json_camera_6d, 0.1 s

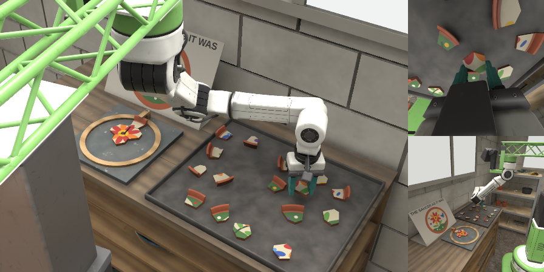R 272 150 1490, -1 77 64, 100 -2 4, 43. Base. Camera 1970, 1 -77 -63
{"arm": {"position": [0.272, 0.150, 1.490], "rotation": [-0.045, -0.636, 0.770, 0.999, -0.025, 0.038], "gripper": 0.043}, "base": [0.000, 0.000, 0.000]}

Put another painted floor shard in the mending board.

{"arm": {"position": [0.234, 0.122, 1.490], "rotation": [0.040, -0.632, 0.774, 0.999, 0.030, -0.028], "gripper": 0.033}, "base": [0.000, 0.000, 0.000]}
